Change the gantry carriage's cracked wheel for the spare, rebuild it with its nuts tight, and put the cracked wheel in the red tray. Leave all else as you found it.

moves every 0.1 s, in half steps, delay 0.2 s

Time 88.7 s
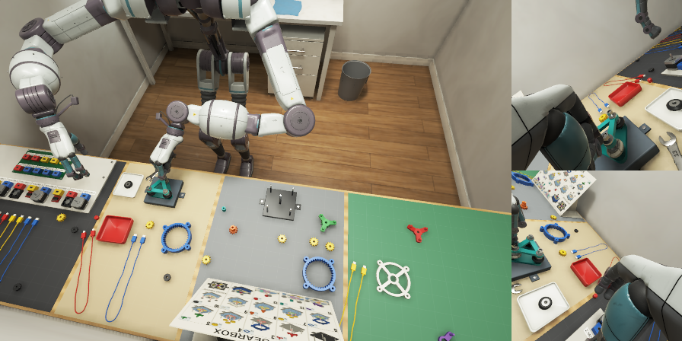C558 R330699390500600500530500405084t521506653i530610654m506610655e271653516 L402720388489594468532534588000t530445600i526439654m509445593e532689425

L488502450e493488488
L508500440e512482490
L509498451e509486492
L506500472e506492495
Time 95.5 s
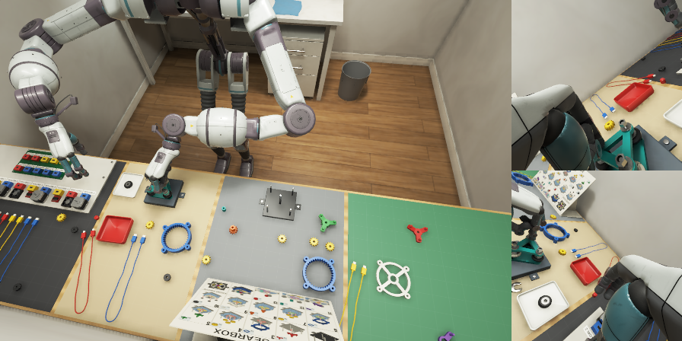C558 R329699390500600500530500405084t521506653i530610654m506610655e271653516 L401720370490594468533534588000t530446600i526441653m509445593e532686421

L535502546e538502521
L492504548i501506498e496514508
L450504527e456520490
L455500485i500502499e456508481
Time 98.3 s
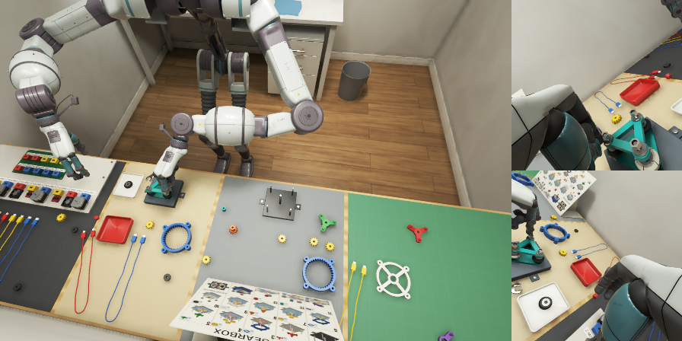C558 R330698390500600500530500405084t521506653i530610654m506610655e271653516 L408720373489594468533534588000t530445600i526439654m509445593e538684424

L487500452e489490486
L509502441i500499500e504484489
L509500451
L504498471
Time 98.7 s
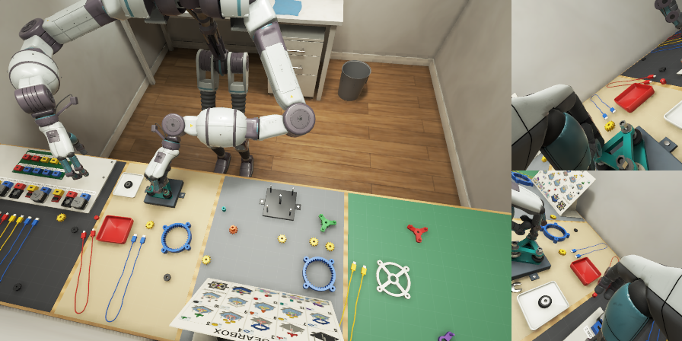C558 R329699390500600500530500405084t521506653i530610654m506610655e271653517 L401720370490594468533534588000t530446600i526441654m509445593e532685421

hold
hold
hold
L514500517
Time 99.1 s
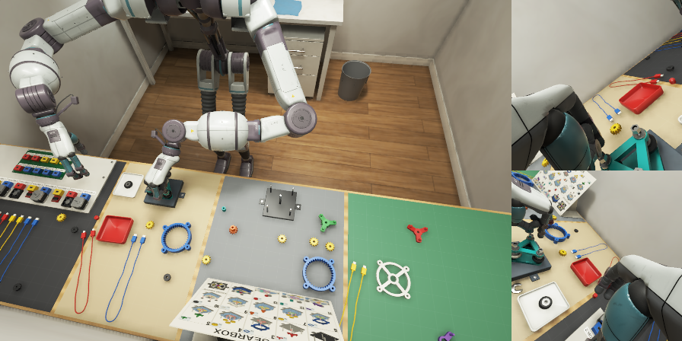C558 R329698390500600500530500405084t521506653i530610654m506610655e271653516 L402719364490594468533534588000t530446600i526441653m509445593e532684420

L528500534
L537500549e540502521
L531500554i500499500e534500519
L489502550e494512505
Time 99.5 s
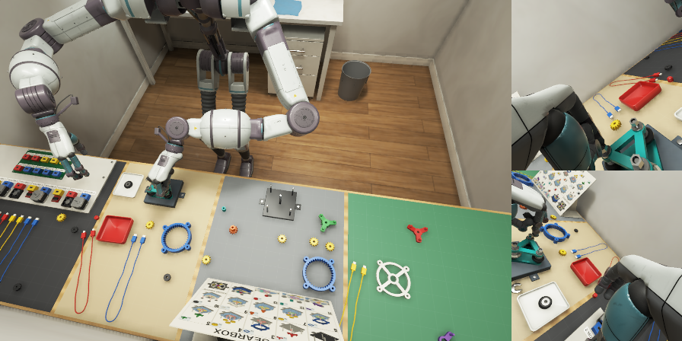C558 R329699390500600500530500405084t521506653i530610654m506610655e271653516 L405719368489594467533535588000t530446600i526438654m509445593e534684422

L447500527i500501500e452518488
L453502484e455506482
L488502450e487490487
L519500454e516484497
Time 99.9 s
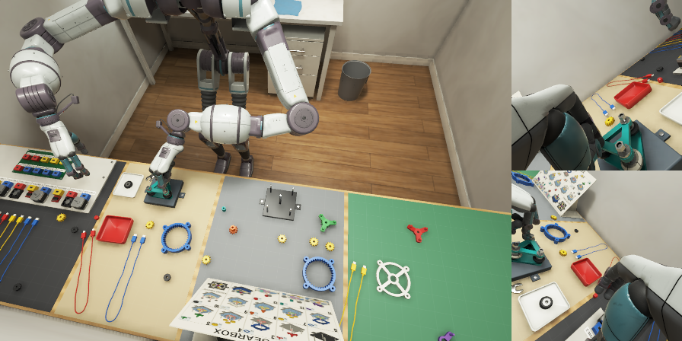C558 R329698390500600500530500405084t521506653i530610654m506610655e271653516 L402719376489594467533534588000t530446600i526440654m509445593e534686423

L533498481e529488504
L542498517i500501500e541494516
L535500546i501504499e538504521
L492500548i501506498e496514508
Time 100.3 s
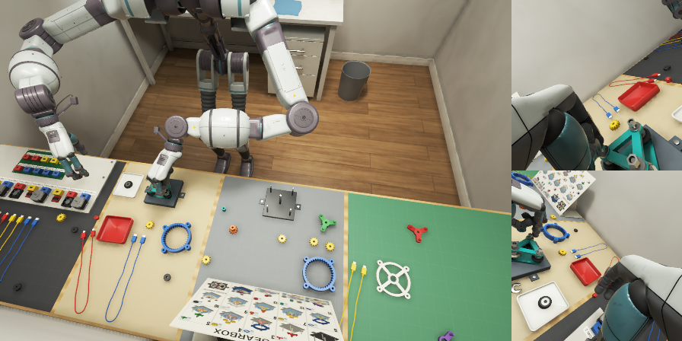C558 R329699390500600500530500405084t521506653i530610654m506610655e271652517 L405719369490594467533534588000t530445600i525435655m509445593e534684422

L450500527i502510497e453518489
L453500484i500503499e456506481
L488502453i499500500e489490486
L520502455i500499500
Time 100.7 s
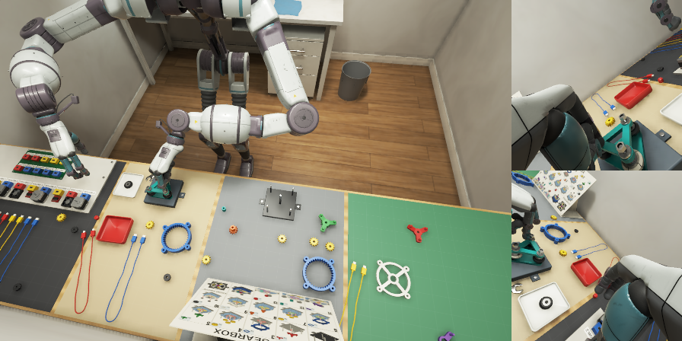C558 R329698390500600500530500405084t521506653i530610654m506610655e271653516 L402719376489594467533534588000t530446600i526441653m509445593e534686423

L535498482
L545498518
L537500545
L492502550i501506498e497512505
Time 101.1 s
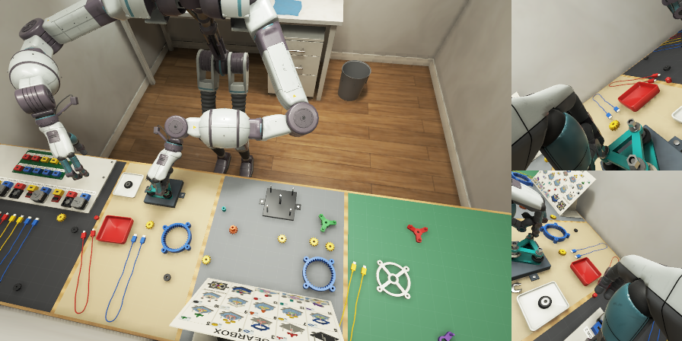C558 R329699390500600500530500405084t521506653i530610654m506610655e271653517 L405719369490594467533534588000t530446600i526436655m509445593e534684422

L449500529i500503499e453514487
L453500484i500499500e456504481
L488502453e490490488
L522502457
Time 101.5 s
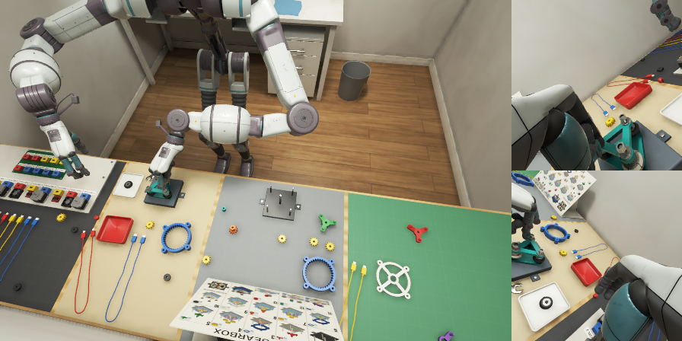C558 R329698390499600500530500405084t521506653i530610654m506610655e271653516 L402719376489594467533534588000t530446600i526441653m509445593e534686423

L535498482
L542500520i499499500
L533500548
L489502550e495512507
